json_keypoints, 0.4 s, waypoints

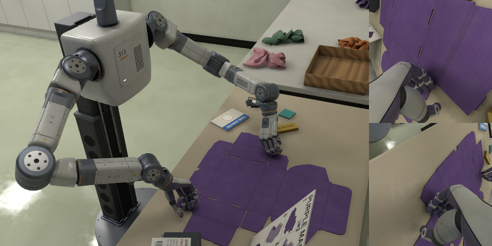R 458 -236 21, 49 -21 -85, -10 95 -30, 28, tips 15 24 124, 20 65 125, 4 70 126, -12 70 122, -28 72 109. L 619 218 22, 48 21 -85, 10 95 29, 28, tips 15 -24 124, 21 -66 125, 4 -70 125, -12 -70 122, -28 -72 109. Base. Camera 946 -925 964, -45 68 -57, 86 51 -7
{"right": {"points": [399.9, -210.6, 122.9, 460.7, -259.0, 28.4, 455.9, -213.1, 14.1], "thumb": [15.2, 24.2, 124.1], "index": [20.3, 65.1, 124.7], "middle": [4.1, 69.8, 125.6], "ring": [-12.4, 69.8, 121.7], "little": [-27.5, 72.1, 108.9]}, "left": {"points": [560.9, 192.1, 123.5, 621.1, 240.8, 28.7, 616.5, 194.7, 14.5], "thumb": [14.7, -24.4, 124.3], "index": [20.6, -66.0, 124.6], "middle": [4.1, -69.7, 124.9], "ring": [-12.4, -70.1, 121.7], "little": [-27.6, -72.1, 109.0]}, "base": [0.0, 0.0, 0.000]}

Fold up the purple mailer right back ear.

{"right": {"points": [348.2, -199.4, 120.9, 408.6, -250.5, 26.9, 403.2, -199.7, 11.0], "thumb": [15.3, 24.0, 124.1], "index": [22.5, 75.8, 126.4], "middle": [4.1, 70.0, 125.3], "ring": [-12.4, 70.2, 121.8], "little": [-27.4, 72.3, 108.8]}, "left": {"points": [528.7, 196.3, 120.9, 587.9, 247.1, 26.0, 582.9, 196.7, 10.6], "thumb": [14.8, -24.3, 123.8], "index": [22.5, -75.0, 126.1], "middle": [4.1, -69.8, 124.9], "ring": [-12.5, -70.9, 121.7], "little": [-27.4, -72.2, 108.8]}, "base": [0.0, 0.2, 0.001]}
